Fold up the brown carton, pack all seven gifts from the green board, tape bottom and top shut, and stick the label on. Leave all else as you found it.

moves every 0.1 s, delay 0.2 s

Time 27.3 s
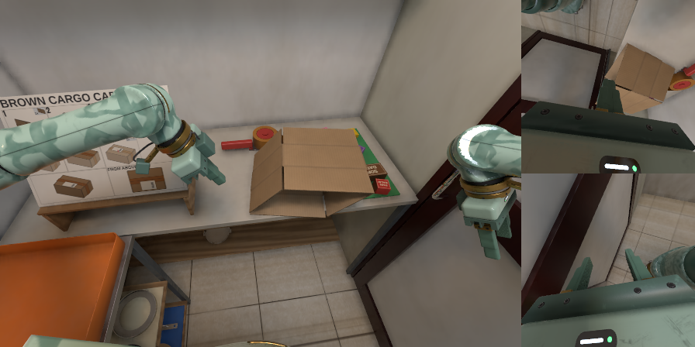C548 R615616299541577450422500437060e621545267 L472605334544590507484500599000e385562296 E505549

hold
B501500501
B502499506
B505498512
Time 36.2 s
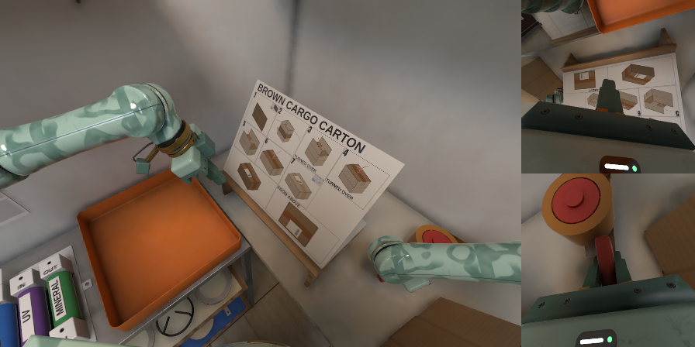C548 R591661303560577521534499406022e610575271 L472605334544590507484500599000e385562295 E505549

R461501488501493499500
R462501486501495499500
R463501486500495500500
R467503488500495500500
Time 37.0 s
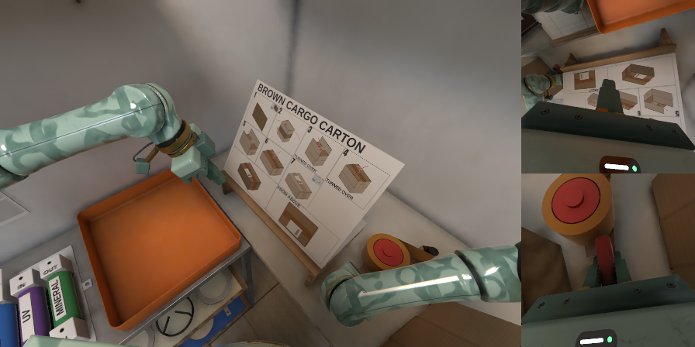C548 R562665294555577532551499414022e594587277 L472605334544590507484500599000e385562295 E505549

R500503500
hold
hold
R500499500
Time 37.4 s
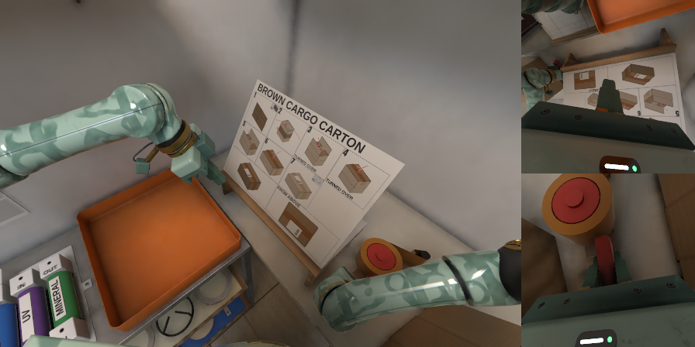C548 R561668294555577532551499414022e593588277 L472605334544590507484500599000e385562295 E505549

R501501500502500499500
R501503500
R500504500502499498500
R500503499
R500499499501500499500
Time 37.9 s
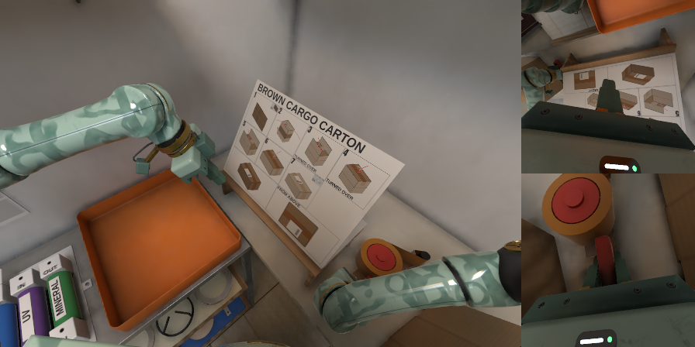C548 R562670294555577532551500414022e592589276 L472605334544590507484500599000e385562295 E505549

hold
hold
hold
hold
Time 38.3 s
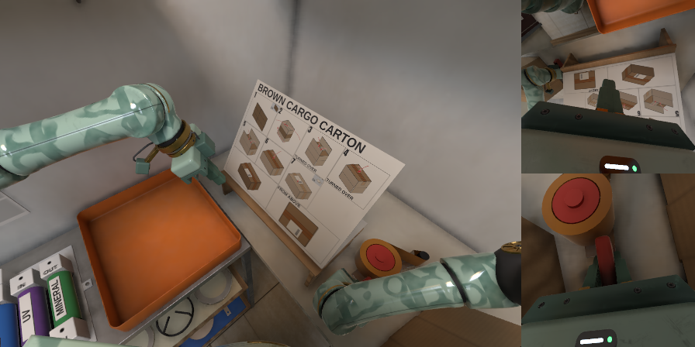C548 R561670294555577533551500414022e592589276 L472605334544590507484500599000e385562295 E505549

hold
R500498500501500499510
R500499500500500500506
R500500500500500500524
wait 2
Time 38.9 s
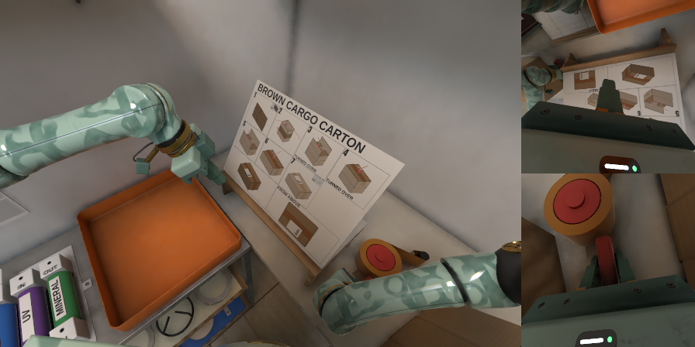C548 R562670294555577533551500414030e592589276 L472605334544590507484500599000e385562295 E505549

hold
hold
R500491499
R500477500
R501464500500500500497
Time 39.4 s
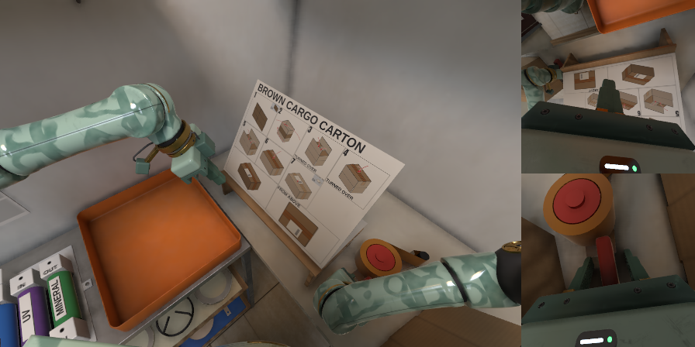C548 R562669294555576533551500414055e593589276 L472605334544590507484500599000e385562295 E505549

R502458500
R508453505502498498496
R515450514504495496500
R523452526506490494500
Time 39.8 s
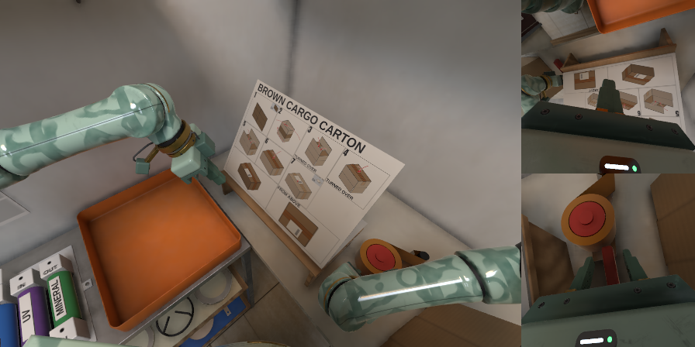C548 R562654294555577534552500414050e599582277 L472605334544590507484500599000e385562295 E505549

R530457538508486491500e526465496
R534460544509484489500e527463493
R535461546509483489500e527461489
R534462545509483490500
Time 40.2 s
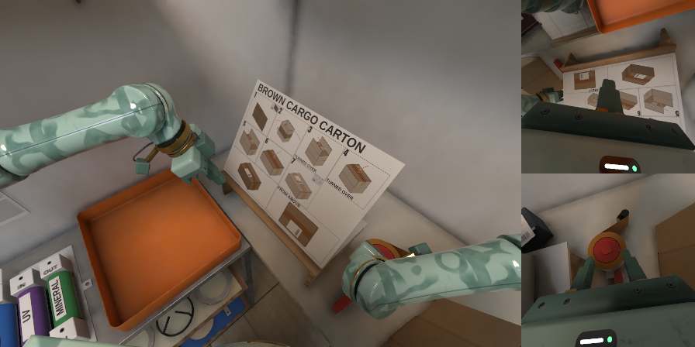C548 R572636306555567549565502424050e610568275 L472605334544590507484500599000e385563295 E505549

R533463545510483490500e527468476
R524472533508487492500e520481478
R512486515504493496500
hold
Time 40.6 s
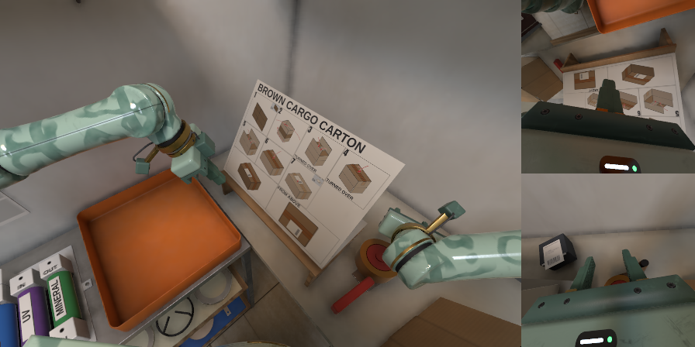C548 R586620325549552570581501442050e620555267 L472605334544590507484500599000e385562295 E505549

hold
hold
hold
hold
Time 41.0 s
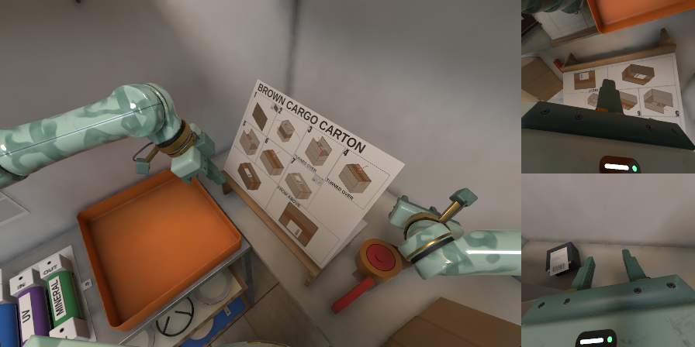C548 R588618327548550573584500445050e621554266 L472605334544590507484500599000e385562295 E505549

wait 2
B500500499
B497501494
B493502485
R500500499 B487503474
B483505464
